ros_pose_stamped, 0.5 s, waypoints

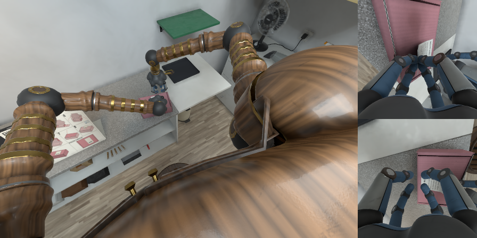R 723 -227 141, 12 -3 -99, -51 86 -9, 34, tips 0 -27 179, 27 0 179, 0 27 179, -27 0 179. L 628 -163 106, 65 -16 -74, 68 56 47, 2, tips 0 13 177, 9 2 179, -1 -8 179, -12 1 178. Base. Camera 95 -35 845, 40 -24 -88, -51 -86 0
right_pose: {position: {x: 0.7227, y: -0.2268, z: 0.1414}, orientation: {x: -0.266, y: 0.962, z: -0.031, w: 0.054}}
right_gripper: {position: 0.0339}
right_thumb: {thumb_x: 0.0000, thumb_y: -0.0269, thumb_z: 0.1787}
right_index: {index_x: 0.0267, index_y: -0.0001, index_z: 0.1788}
right_middle: {middle_x: -0.0001, middle_y: 0.0266, middle_z: 0.1787}
right_ring: {ring_x: -0.0266, ring_y: 0.0001, ring_z: 0.1786}
left_pose: {position: {x: 0.6278, y: -0.1627, z: 0.1061}, orientation: {x: 0.460, y: 0.813, z: 0.095, w: 0.346}}
left_gripper: {position: 0.0016}
left_thumb: {thumb_x: 0.0000, thumb_y: 0.0128, thumb_z: 0.1773}
left_index: {index_x: 0.0091, index_y: 0.0016, index_z: 0.1789}
left_middle: {middle_x: -0.0010, middle_y: -0.0084, middle_z: 0.1788}
left_ring: {ring_x: -0.0120, ring_y: 0.0010, ring_z: 0.1779}
base: {forward: 0.0000, left: 0.0000, turn_left: 0.000}

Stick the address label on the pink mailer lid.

right_pose: {position: {x: 0.7246, y: -0.1922, z: 0.1173}, orientation: {x: -0.266, y: 0.962, z: -0.031, w: 0.054}}
right_gripper: {position: 0.0342}
right_index: {index_x: 0.0263, index_y: -0.0001, index_z: 0.1788}
right_middle: {middle_x: -0.0002, middle_y: 0.0263, middle_z: 0.1789}
right_ring: {ring_x: -0.0269, ring_y: 0.0001, ring_z: 0.1788}
left_pose: {position: {x: 0.6277, y: -0.1620, z: 0.1064}, orientation: {x: 0.459, y: 0.813, z: 0.095, w: 0.346}}
left_gripper: {position: 0.0000}
left_thumb: {thumb_x: 0.0010, thumb_y: 0.0038, thumb_z: 0.1723}
left_index: {index_x: -0.0169, index_y: 0.0026, index_z: 0.1609}
left_middle: {middle_x: 0.0020, middle_y: 0.0166, middle_z: 0.1618}
left_ring: {ring_x: 0.0000, ring_y: -0.0059, ring_z: 0.1707}
